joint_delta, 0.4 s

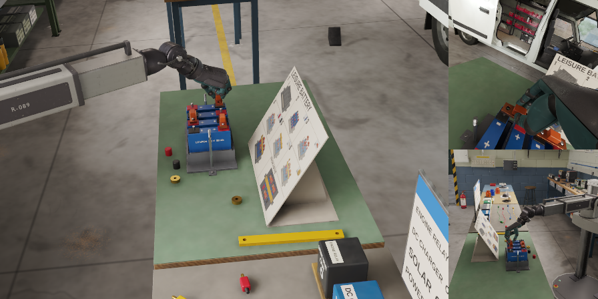R joints -3 91 167 -6 -45 33, 844 61 173, 20 25 -95, 92 -38 10, 10, tips 15 34 122, 24 59 122, 6 59 123, -8 28 64, -17 31 56. Torso joints 701. Base. Camera 160 -1337 949, 38 76 -54, 88 -47 -5

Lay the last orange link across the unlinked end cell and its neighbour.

R497494500504504504490t503526488i498489497m500487494r500500499l500500501 B500500500
